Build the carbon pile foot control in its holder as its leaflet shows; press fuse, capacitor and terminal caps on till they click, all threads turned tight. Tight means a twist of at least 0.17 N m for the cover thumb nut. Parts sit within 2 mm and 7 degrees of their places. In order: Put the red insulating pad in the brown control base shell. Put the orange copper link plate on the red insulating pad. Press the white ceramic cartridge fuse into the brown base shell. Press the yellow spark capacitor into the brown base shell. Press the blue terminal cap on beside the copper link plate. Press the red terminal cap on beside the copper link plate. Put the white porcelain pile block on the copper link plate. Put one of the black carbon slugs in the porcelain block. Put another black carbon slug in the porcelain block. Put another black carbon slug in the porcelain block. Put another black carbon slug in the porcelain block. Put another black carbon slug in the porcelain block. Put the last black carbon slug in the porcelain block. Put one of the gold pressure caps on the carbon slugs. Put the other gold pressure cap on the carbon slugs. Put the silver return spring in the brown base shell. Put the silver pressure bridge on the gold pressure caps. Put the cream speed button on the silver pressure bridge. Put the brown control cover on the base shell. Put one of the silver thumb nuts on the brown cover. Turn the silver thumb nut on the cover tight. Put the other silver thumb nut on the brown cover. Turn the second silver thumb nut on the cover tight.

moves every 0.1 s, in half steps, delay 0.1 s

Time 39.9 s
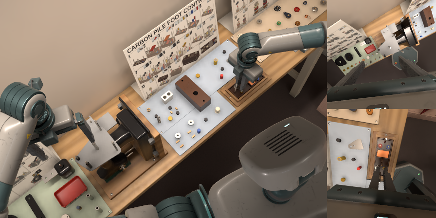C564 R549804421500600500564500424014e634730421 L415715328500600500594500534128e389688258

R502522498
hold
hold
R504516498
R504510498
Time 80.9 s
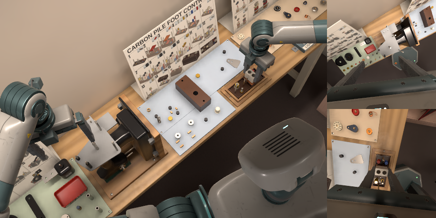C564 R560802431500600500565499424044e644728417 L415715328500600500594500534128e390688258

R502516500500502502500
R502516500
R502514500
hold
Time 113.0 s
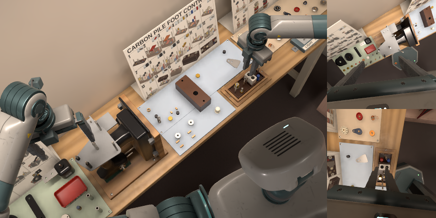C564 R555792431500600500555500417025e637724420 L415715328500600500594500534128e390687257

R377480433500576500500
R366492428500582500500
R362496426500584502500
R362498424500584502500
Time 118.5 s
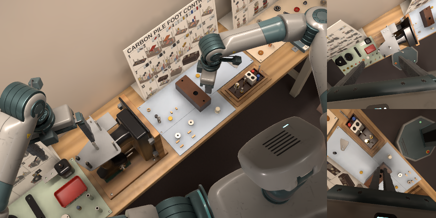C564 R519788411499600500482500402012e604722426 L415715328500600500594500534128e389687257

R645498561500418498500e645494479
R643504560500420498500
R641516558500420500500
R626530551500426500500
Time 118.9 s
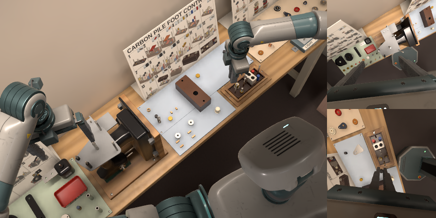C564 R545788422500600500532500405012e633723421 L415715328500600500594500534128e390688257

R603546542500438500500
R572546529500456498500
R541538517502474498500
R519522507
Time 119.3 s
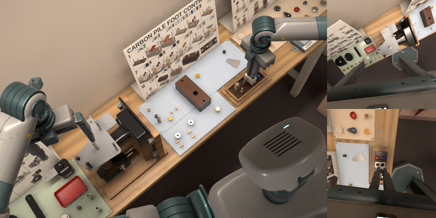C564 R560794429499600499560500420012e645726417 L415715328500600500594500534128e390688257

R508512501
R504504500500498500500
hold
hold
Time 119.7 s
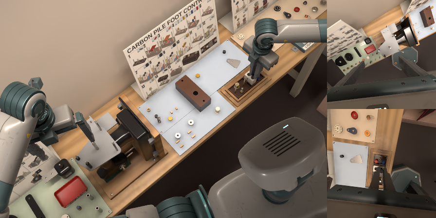C564 R563797430500600500564500423012e646727416 L415715328500600500594500534128e390687258

R500498498
hold
hold
hold
R502500498
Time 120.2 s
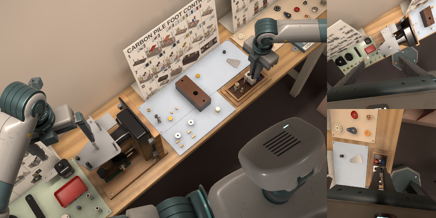C564 R562797430500600500564500423012e646727416 L415715328500600500594500534128e390687258

R502504498
R502512498
R502518498
R502518500
R502514500
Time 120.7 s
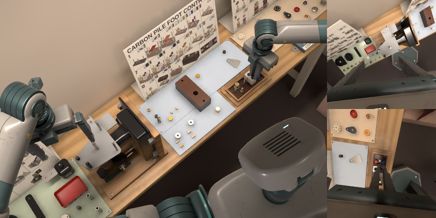C564 R562799429500600500564500423012e646728416 L415715328500600500594500534128e390687258

hold
hold
hold
hold
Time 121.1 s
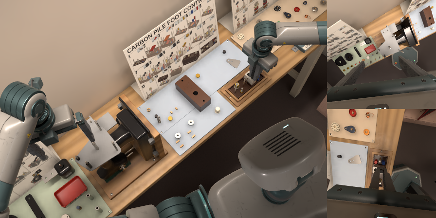C564 R562801430500600500564500423012e646729416 L415715328500600500594500534128e390687258

hold
R502500498
R502502498
hold
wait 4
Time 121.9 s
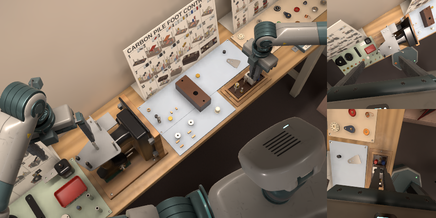C564 R562801429500600500564500423012e646729416 L415715328500600500594500534128e390687258

R500498500500500500513
hold
hold
R502498498
R502494498
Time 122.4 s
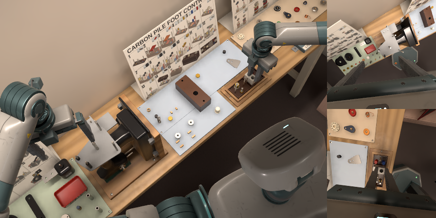C564 R562801430500600500564500423025e646729416 L415715328500600500594500534128e390687258

R502488498
R500470498500498502500
R494446496e492466505
R477434490500492500500e475464512
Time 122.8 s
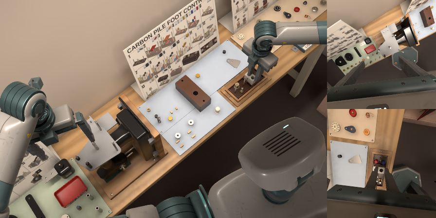C564 R562799429500600500564500424025e646727416 L415715328500600500594500534128e390687258

R452436479500484500500e453462522
R426454469500474500500e428478529 Le498500504
R403472463500468500500e406490533
R387486458500464500500e386498535
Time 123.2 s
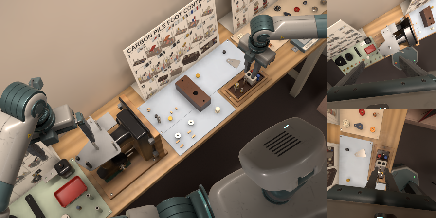C564 R554790426500600500571500430025e637722420 L415715328500600500594500534128e389688258

R380494453500464500500e376498533
R378498451500464500500
R378498451500462500500
R376500451500462502500
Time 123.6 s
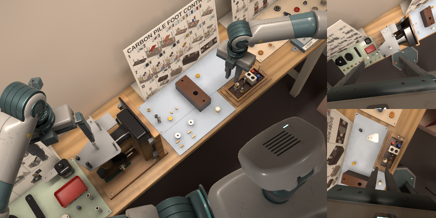C564 R534789419501600500584499446025e616722425 L415715328500600500594500534128e389688258

R376502451500462502500
R376510451500462502500
R376518451500462502500
R376528453500462502500
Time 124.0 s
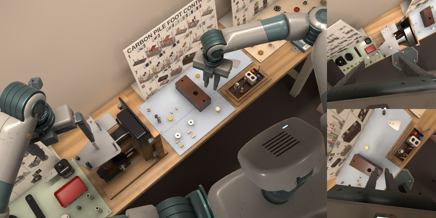C564 R514790412501600500594499465025e595724426 L415715328500600500594500534128e390688258

R376536453500462502500
R376540453500462502500
R376542451500464502500
R376542451502464502500
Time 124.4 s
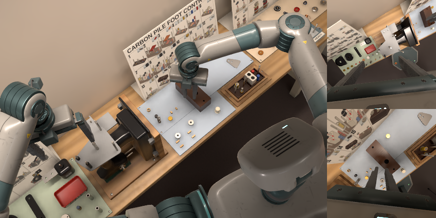C564 R493796405501600499599499486025e574728422 L415715328500600500594500534128e390688258

R378542451502462502500
R384540454502464502500
R397536460500466502500
R420528470500474502500
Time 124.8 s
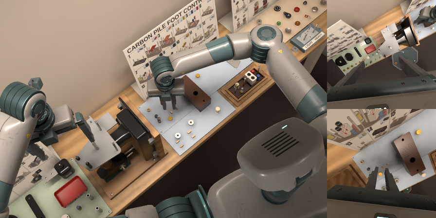C564 R474803397501600500600499506025e554731414 L415715328500600500594500534128e390688258

R446520480500482502500
R471512488
R488504495502494502500
hold
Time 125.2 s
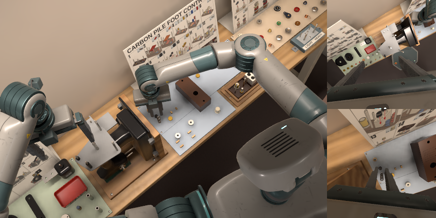C564 R465806394501600499599499516025e547733410 L415715328500600500594500534128e390687258

hold
R502498498500500502500
hold
hold
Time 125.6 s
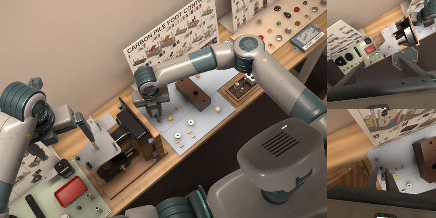C564 R464806394500600500598500517025e547733410 L415715328500600500594500534128e390688258

hold
hold
R502502500
R504506500
R504514502
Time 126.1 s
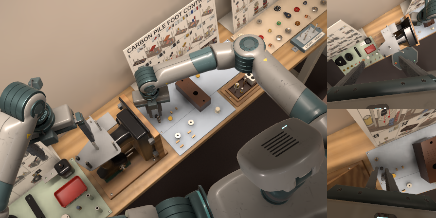C564 R464806394500600500598500517025e548733411 L415715328500600500594500534128e390688258

R504522500
R502522500
R502516500
R502508500
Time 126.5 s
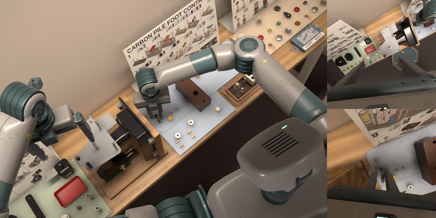C564 R464810394500600500598500517025e548735410 L415715328500600500594500534128e390688258

hold
hold
hold
hold
hold
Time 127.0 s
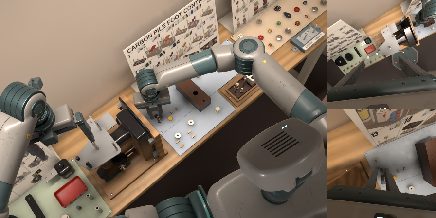C564 R464811394500600500598500517025e548736410 L415715328500600500594500534128e390688258

hold
R502498498500500500475
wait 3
R504496500
R508490501500502500500
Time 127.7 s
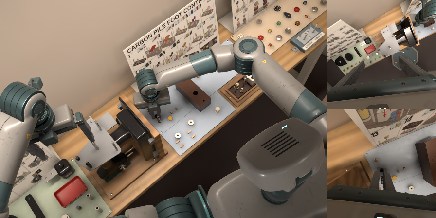C564 R464811394500600500598500517012e548736410 L415715328500600500594500534128e390688258

R519474507500506500500
R535454513500512500500
R558436522500520500500
R581424532500526500500
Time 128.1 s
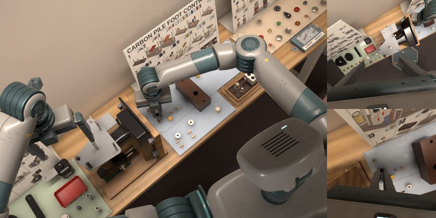C564 R467807395500600500599500513012e552732413 L415715328500600500594500534128e390688258

R595422537500530500500
R605426542500532500500
R609442542498534500500
R612462544498534498500
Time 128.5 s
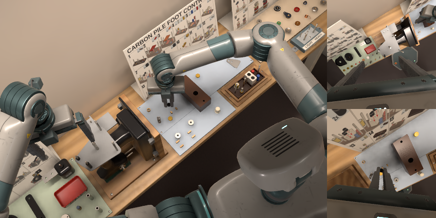C564 R482795401499600501600501497012e568726420 L415715328500600500594500534128e390688258

R612480544498534498500
R612490544500534498500
R612496544500534498500
R612498544500534498500
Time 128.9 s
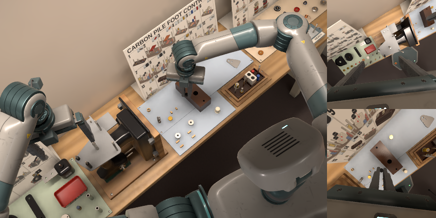C564 R498791408499600500598501480012e582725424 L415715328500600500594500534128e390688258

R612498544500534500500
R612498544500534500500
R612498544500534500500
R612500544500534498500
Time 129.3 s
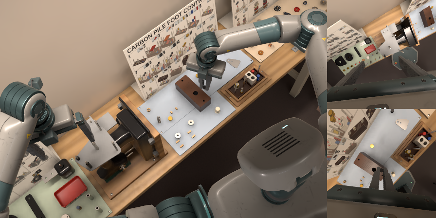C564 R518791416499600500591501459012e605725426 L415715328500600500594500534128e389688258

R610500544500534498500
R610498544500534498500
R612498546500534500500
R612498544500534500500
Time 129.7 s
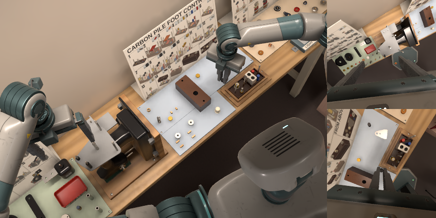C564 R535791423500600500582500443012e622725424 L415715328500600500594500534128e389688258

R607500542500532500500
R599504539500530500500e590498473
R585512534500526500500e568500477
R564524525500522500500
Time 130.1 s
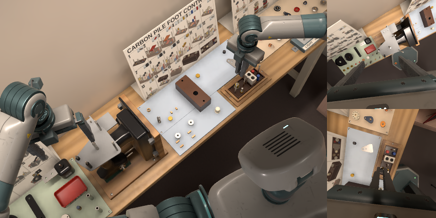C564 R550792430500600500572500430012e635726421 L415715328500600500594500534128e389688258

R541530515
R523526508500508498500
R510518503
R504510500
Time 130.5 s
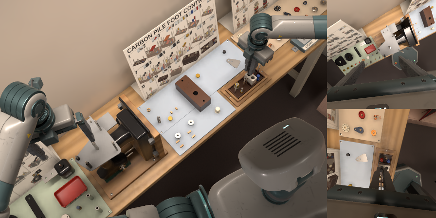C564 R558796433500600500565500424012e642727418 L415715328500600500594500534128e389688258

hold
hold
hold
hold
hold
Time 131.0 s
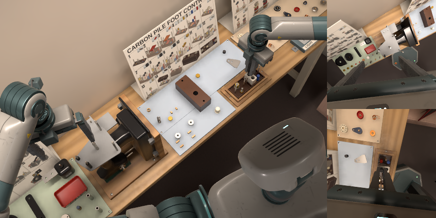C564 R558797433501600500564500423012e642727418 L415715328500600500594500534128e389688258

hold
R502500498
R502504498500500502500
R502512498
R502518498
R502516500
R502512500
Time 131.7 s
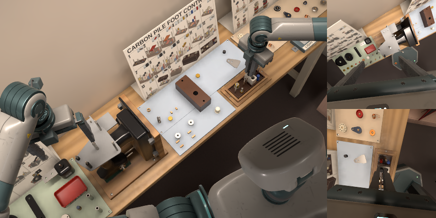C564 R558799433500600500564500423012e642729418 L415715328500600500594500534128e389688258

hold
hold
hold
R502500498
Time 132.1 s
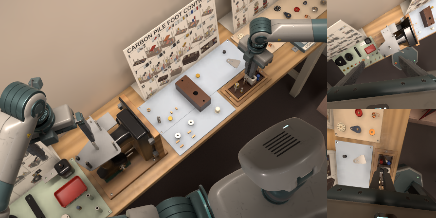C564 R559801433500600500564500423012e642729418 L415715328500600500594500534128e389688258

hold
hold
R502500498
R502502500
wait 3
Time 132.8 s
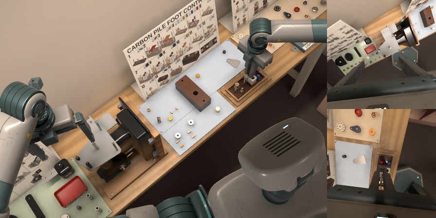C564 R559801433500600500564500423012e642730418 L415715328500600500594500534128e389688258

hold
hold
R502498498500500500513
hold
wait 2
